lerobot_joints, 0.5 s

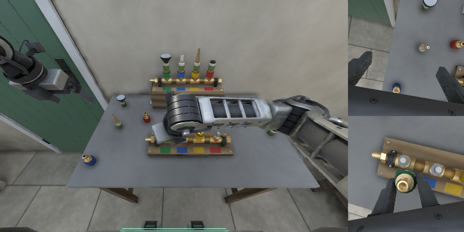R joints 66 18 -82 124 -130 96 72, 345 17 129, 33 17 -93, 44 -90 0, 34. L joints 43 69 -26 119 -108 98 37, 426 340 223, 34 0 -94, -1 -100 0, 110. Torso joints 474. Base. Head 0 49. Camera 118 0 494, 66 0 -75, 0 -100 0
{"right_j1.pos": 66.3, "right_j2.pos": 18.5, "right_j3.pos": -81.6, "right_j4.pos": 124.3, "right_j5.pos": -129.9, "right_j6.pos": 96.4, "right_j7.pos": 72.1, "right_grip.pos": 31, "left_j1.pos": 42.7, "left_j2.pos": 69.2, "left_j3.pos": -26.0, "left_j4.pos": 119.5, "left_j5.pos": -107.5, "left_j6.pos": 97.6, "left_j7.pos": 36.6, "left_grip.pos": 100, "t1.pos": 474.3, "forward.pos": 0.0, "left.pos": 0.0, "turn_left.pos": 0.0, "pan.pos": 0.0, "tilt.pos": 49.0}

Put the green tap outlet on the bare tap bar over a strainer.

{"right_j1.pos": 66.6, "right_j2.pos": 17.5, "right_j3.pos": -81.4, "right_j4.pos": 120.2, "right_j5.pos": -129.8, "right_j6.pos": 94.5, "right_j7.pos": 69.6, "right_grip.pos": 22, "left_j1.pos": 42.6, "left_j2.pos": 69.3, "left_j3.pos": -26.0, "left_j4.pos": 119.5, "left_j5.pos": -107.5, "left_j6.pos": 97.5, "left_j7.pos": 36.6, "left_grip.pos": 100, "t1.pos": 474.4, "forward.pos": 0.0, "left.pos": 0.0, "turn_left.pos": 0.0, "pan.pos": -0.1, "tilt.pos": 48.9}
